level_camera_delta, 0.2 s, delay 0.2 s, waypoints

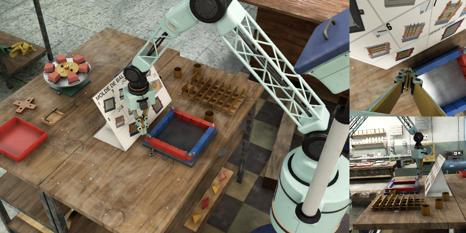R -155 1315 1332, 1 100 0, 91 -1 41, 0. Base. Camera 1403, 0 68 73, 100 0 0

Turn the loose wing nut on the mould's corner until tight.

R548499499501499501500 B500499500
